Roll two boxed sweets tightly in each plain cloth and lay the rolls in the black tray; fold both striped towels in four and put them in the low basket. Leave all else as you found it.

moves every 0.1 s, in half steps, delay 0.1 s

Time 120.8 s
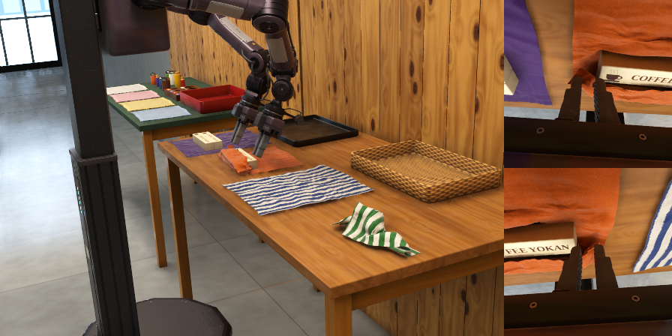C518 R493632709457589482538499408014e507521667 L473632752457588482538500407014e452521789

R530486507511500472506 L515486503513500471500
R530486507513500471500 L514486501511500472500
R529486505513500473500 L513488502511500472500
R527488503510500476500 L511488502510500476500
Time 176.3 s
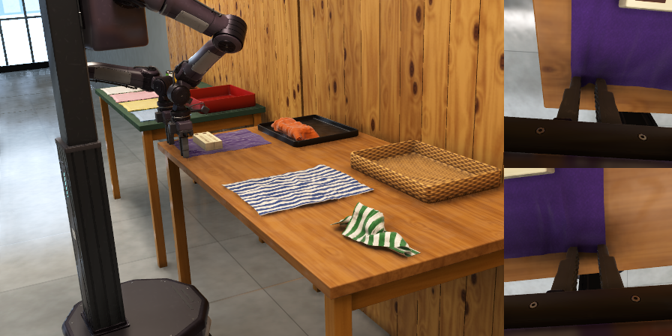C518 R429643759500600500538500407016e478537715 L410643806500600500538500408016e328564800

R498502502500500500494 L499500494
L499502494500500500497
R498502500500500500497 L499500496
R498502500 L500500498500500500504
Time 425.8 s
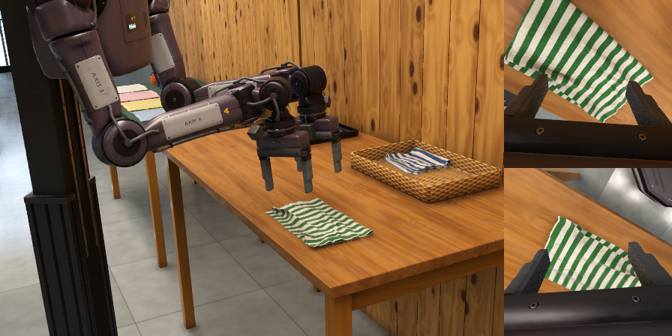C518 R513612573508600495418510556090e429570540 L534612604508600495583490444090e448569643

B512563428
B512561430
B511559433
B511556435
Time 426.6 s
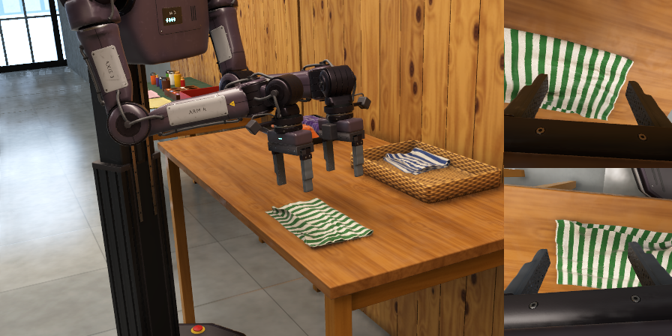C518 R516612577506599492447510584090e426570580 L547612598505600492554490417090e484570667

B505534461
B504527468
B504521476
B503515483
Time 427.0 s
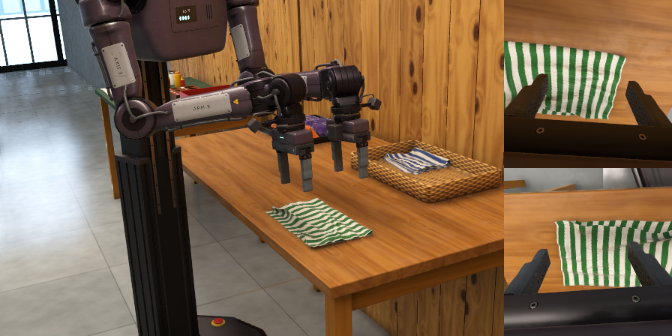C518 R517612578505599491456510589090e428570591 L551612595504600491545490411090e496570671

B501509490
hold
hold
hold
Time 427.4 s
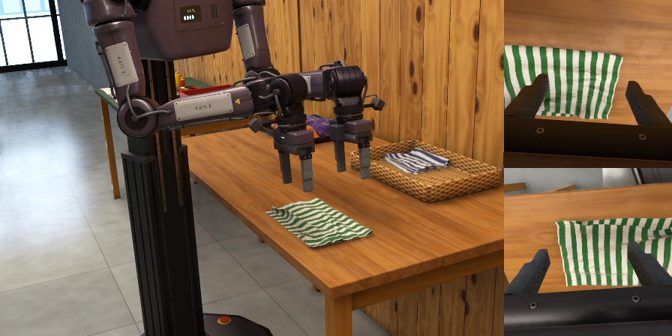C518 R518612578505599491459510590090e429570595 L551612594504600491542490410090e500570672

hold
hold
hold
hold
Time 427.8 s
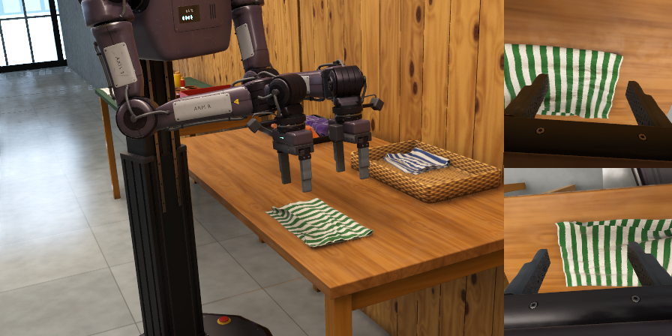C518 R517612578505599491458510590090e429570595 L551612594504600491542490410090e500570671

hold
hold
R501512496504500501500 L501512496504500501503
R504526491507500503504 L504526489507500503504
R508534488509500504500 L505534483509500504500
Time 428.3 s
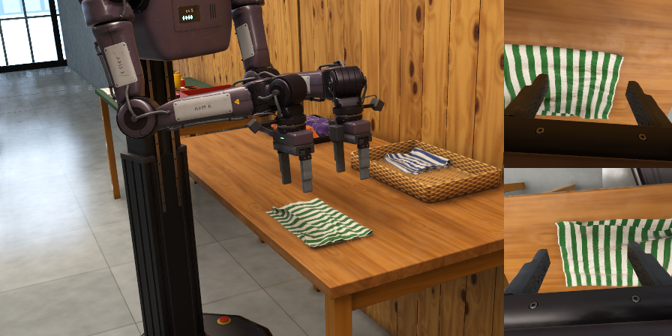C518 R518613577504600492458509591090e430571596 L551613593504600492542491410090e501569671

R510538486511500506506 L505538481511500506506
R508540486513500506500 L505540481513500506500
R506538487513500506500 L505538481511502504500
R503524493 L502522489507500503500
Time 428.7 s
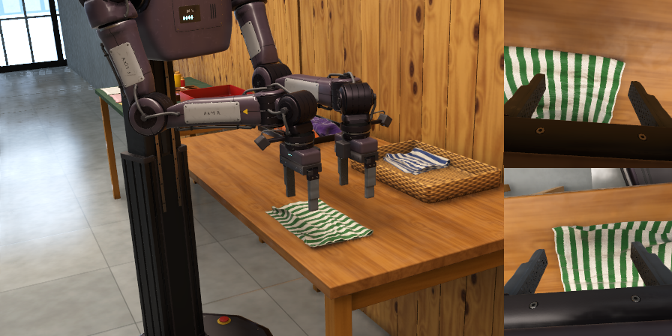C518 R520622574500600501458499591096e436570601 L553622589499600501542501409096e508566665

Re503500506
L496498503
Re494502503
hold
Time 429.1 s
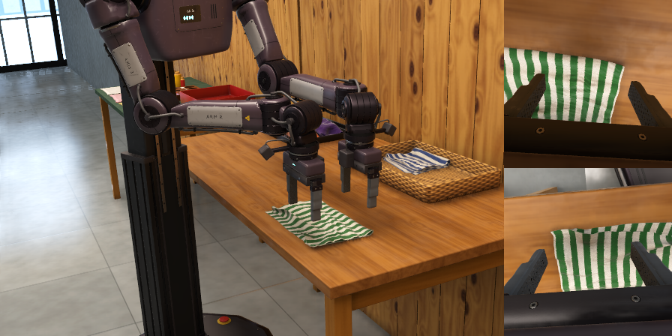C518 R520625573498600504458495591096e438570603 L553625588498600504542505410096e510564663

hold
hold
hold
hold
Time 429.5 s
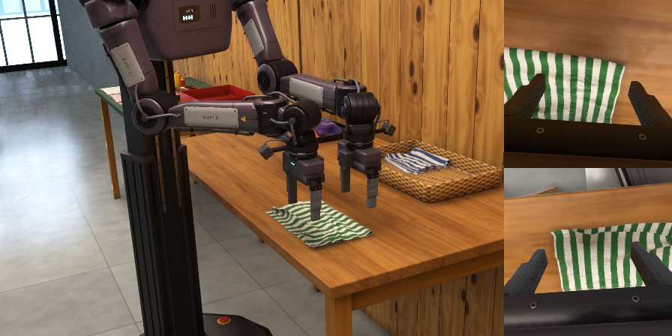C518 R520625573498600504458495591096e437570603 L553625588498600504542505410096e511564663

R500508498502500502500 L500508498502502502503
R502526491507500503500 L502524489507502503500
R504528491509500502500e526490489 L502528487507500503500
R503514495 L501514494
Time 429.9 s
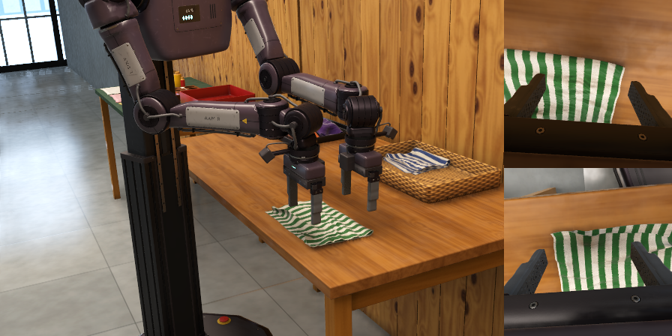C518 R521627573497600506458494591096e439569604 L553627587497600505542506409096e513562660

R496504501
R494502503502500500504 L496500503
R500514500502500502500 L498514500502500500500
R503526495502500502500 L501526496504500501500
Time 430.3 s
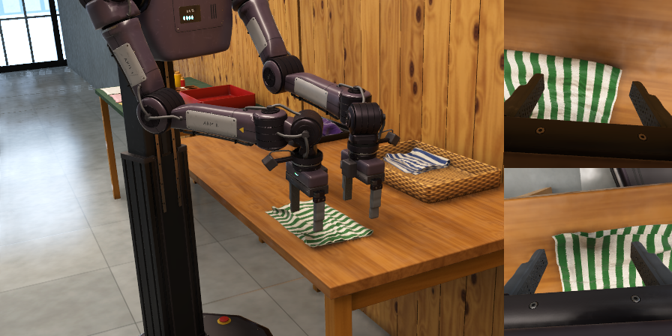C518 R521630571496600509459491590096e441568602 L554630585496600508542509410099e514561659

R503526495 L503528493
R499524496502500500500 L501524496
R498520498 L498520500
R496518501 L498516502
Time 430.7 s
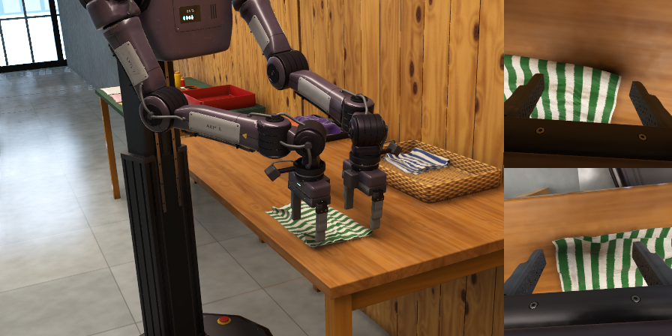C518 R522636570495599511459488590100e443567600 L555637584495599510542511410099e517557656

R498516500 L498516502
R500516500 L498516502
R500514500 L500514500
R498510500 L500510500
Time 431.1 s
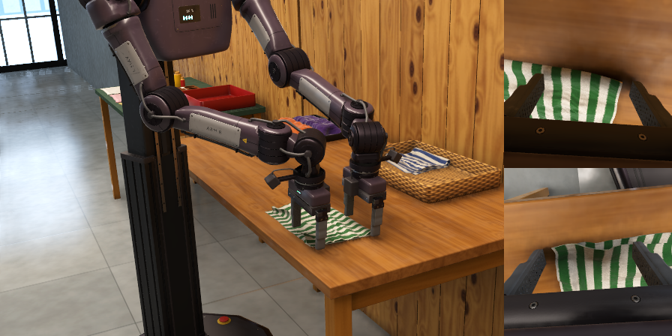C518 R522641570495599511459488590100e443567599 L555641584496599510542511410099e518556654

hold
L497500505500500500503
L496500503500500500500
hold
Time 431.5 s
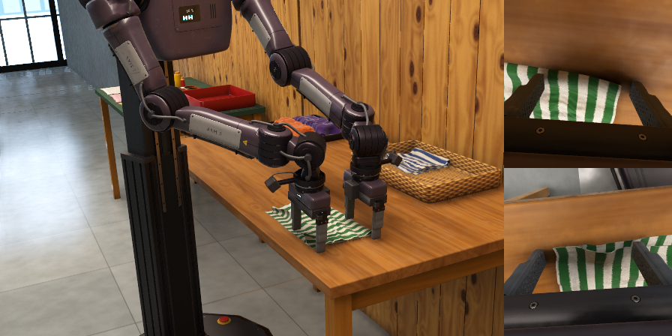C518 R522642570496599511459489590101e443567599 L555642584496599509542510410099e519555653

hold
hold
hold
hold
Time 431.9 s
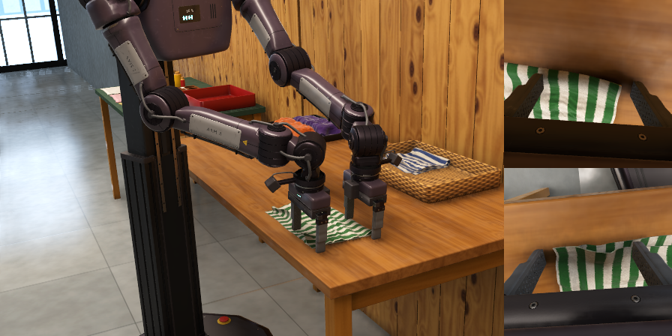C518 R522642570496599510459489590101e443567599 L555642584496599509542510410101e519555654

R497500505 L497500505
R496500509 L495500507
R494500513 L493500507
R493500516502500502500 L494500509
R493500516 L494500511
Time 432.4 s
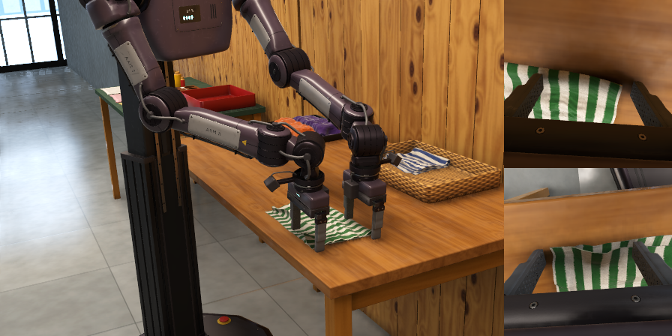C518 R522642572496599510459489590101e442567599 L555642584496600509542510410101e518556654

R493500516 L494500513
R492500514 L494500513
R492500514 L494500511
R493500516 L494500511
